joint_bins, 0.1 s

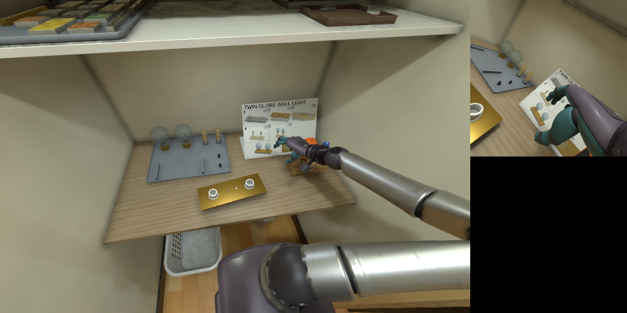R joints 98 62 77 116 -1 16 -74, 501 -146 1037, 38 20 -90, 80 41 43, 69, tips 15 6 125, 23 90 126, 6 89 125, -10 40 65, -21 39 59. Torso joints 728. Base. Camera 18 139 1611, 65 -10 -75, -15 -99 0

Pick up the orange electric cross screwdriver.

119 109 115 114 131 137 145 154 128 138 128 128 123 128 128 123 127 128 128 126 128 127 127 128 128 128 128
